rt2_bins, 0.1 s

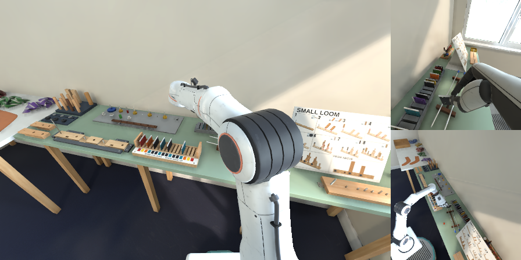R 662 22 172, 43 -21 -88, -33 -94 6, 0, tips 22 57 176, 24 76 179, 9 64 89, -14 61 80, -31 59 73. Camera 27 156 643, 78 -1 -62, -1 -100 0

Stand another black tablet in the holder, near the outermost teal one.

0 124 147 128 127 125 127 255 128 128 128 128 128 128 128 128 128 128 128 128 128 128 128
